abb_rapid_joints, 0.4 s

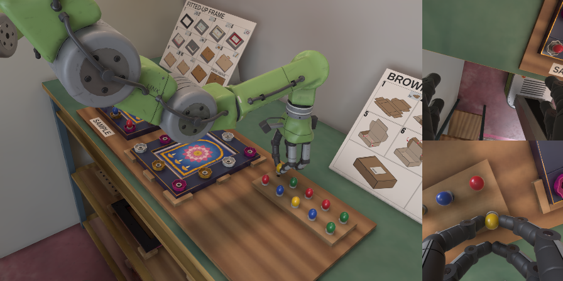R joints 9 27 12 59 139 121 66, 593 -281 60, 0 0 -100, 45 89 0, 13, tips 18 -15 146, 18 14 146, -18 5 143, -18 -8 143. L joints 46 -30 79 63 60 -148 114, 336 458 168, 0 0 -100, 17 -99 0, 126, tips 18 74 147, 18 -74 147, -18 -74 147, -18 74 147. Torso joints 798. Base. Camera -29 -627 584, 59 59 -56, 73 -68 5
T_ROB_R: MoveAbsJ [9.2,26.8,12.3,58.9,138.5,120.8,66.3], vmax, fine, tool0;
T_ROB_R: g_MoveTo 13.0;
T_ROB_R: Set_thumb [18.4,-14.8,145.7];
T_ROB_R: Set_index [18.4,14.2,145.8];
T_ROB_R: Set_middle [-18.4,5.2,142.7];
T_ROB_R: Set_ring [-18.4,-7.7,143.0];
T_ROB_L: MoveAbsJ [45.8,-29.7,79.1,63.2,60.1,-147.7,113.9], vmax, fine, tool0;
T_ROB_L: g_MoveTo 126.1;
T_ROB_L: Set_thumb [18.4,74.0,146.6];
T_ROB_L: Set_index [18.4,-74.1,146.5];
T_ROB_L: Set_middle [-18.4,-74.1,146.5];
T_ROB_L: Set_ring [-18.4,74.1,146.5];
Set_torso [798.2];
Set_base [0.0,0.0,0.0];

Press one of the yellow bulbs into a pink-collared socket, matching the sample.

T_ROB_R: MoveAbsJ [3.5,24.8,18.0,62.1,131.4,132.3,64.8], vmax, fine, tool0;
T_ROB_R: g_MoveTo 0.3;
T_ROB_R: Set_thumb [18.4,-6.5,142.6];
T_ROB_R: Set_index [18.4,1.4,140.6];
T_ROB_R: Set_middle [-18.4,1.6,140.8];
T_ROB_R: Set_ring [-18.4,-3.7,140.8];
T_ROB_L: MoveAbsJ [45.8,-29.6,79.1,63.1,60.1,-147.7,113.9], vmax, fine, tool0;
